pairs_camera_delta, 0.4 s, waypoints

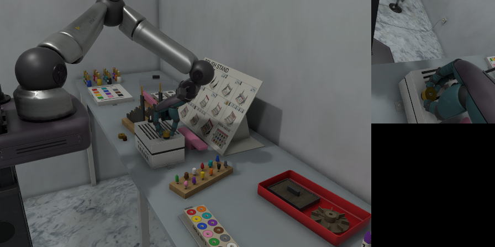R -64 27 1118, 0 92 40, -94 -14 31, 18, tips 14 29 124, 23 62 125, 6 61 125, -10 40 61, -21 40 55. Base. Camera 599, 1 -92 -40

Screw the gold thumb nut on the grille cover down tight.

position x=-1 y=+0 z=-1 rotation rx=+0.2 ry=+54.7 rz=+24.2 grip=-15 thumb thumb_x=+6 thumb_y=+30 thumb_z=-12 index index_x=-2 index_y=-14 index_z=-5 middle middle_x=+0 middle_y=-14 middle_z=-6 ring ring_x=+0 ring_y=+1 ring_z=-4 little little_x=+0 little_y=+0 little_z=-3 | base forward=+0 left=+0 turn_left=+0.0
